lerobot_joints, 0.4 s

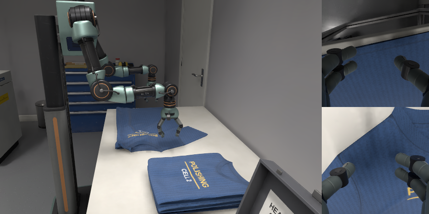R joints 6 14 88 14 -92 -162, 461 -329 65, 3 0 -100, -95 31 -3, 56, tips 0 -37 145, 12 35 146, -12 36 146. L joints 17 7 76 8 -93 159, 509 288 67, 0 -1 -100, 94 -34 0, 52, tips 0 35 145, 12 -34 146, -12 -34 146. Torso joints 861. Base. Camera 124 -1366 559, 25 92 -31, 97 -26 2
{"right_j1.pos": 6.4, "right_j2.pos": 14.5, "right_j3.pos": 87.9, "right_j4.pos": 14.3, "right_j5.pos": -92.3, "right_j6.pos": -162.2, "right_grip.pos": 44, "right_thumb_x.pos": 0.0, "right_thumb_y.pos": -37.2, "right_thumb_z.pos": 145.2, "right_index_x.pos": 11.5, "right_index_y.pos": 35.4, "right_index_z.pos": 146.4, "right_middle_x.pos": -11.5, "right_middle_y.pos": 35.7, "right_middle_z.pos": 146.4, "left_j1.pos": 17.0, "left_j2.pos": 7.2, "left_j3.pos": 76.1, "left_j4.pos": 7.7, "left_j5.pos": -93.2, "left_j6.pos": 158.5, "left_grip.pos": 41, "left_thumb_x.pos": 0.0, "left_thumb_y.pos": 35.2, "left_thumb_z.pos": 145.3, "left_index_x.pos": 11.5, "left_index_y.pos": -33.8, "left_index_z.pos": 146.2, "left_middle_x.pos": -11.5, "left_middle_y.pos": -33.8, "left_middle_z.pos": 146.5, "t1.pos": 860.6, "forward.pos": 0.0, "left.pos": 0.0, "turn_left.pos": 0.0}

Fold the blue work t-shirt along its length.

{"right_j1.pos": 9.3, "right_j2.pos": 13.4, "right_j3.pos": 82.2, "right_j4.pos": 13.1, "right_j5.pos": -91.4, "right_j6.pos": -163.5, "right_grip.pos": 45, "right_thumb_x.pos": 0.0, "right_thumb_y.pos": -37.5, "right_thumb_z.pos": 145.2, "right_index_x.pos": 11.5, "right_index_y.pos": 36.5, "right_index_z.pos": 146.4, "right_middle_x.pos": -11.5, "right_middle_y.pos": 36.0, "right_middle_z.pos": 146.4, "left_j1.pos": 18.0, "left_j2.pos": 4.1, "left_j3.pos": 72.6, "left_j4.pos": 3.4, "left_j5.pos": -90.5, "left_j6.pos": 162.3, "left_grip.pos": 42, "left_thumb_x.pos": 0.0, "left_thumb_y.pos": 35.5, "left_thumb_z.pos": 145.3, "left_index_x.pos": 11.5, "left_index_y.pos": -34.1, "left_index_z.pos": 146.3, "left_middle_x.pos": -11.5, "left_middle_y.pos": -34.1, "left_middle_z.pos": 146.5, "t1.pos": 860.7, "forward.pos": -0.1, "left.pos": 0.0, "turn_left.pos": 0.0}
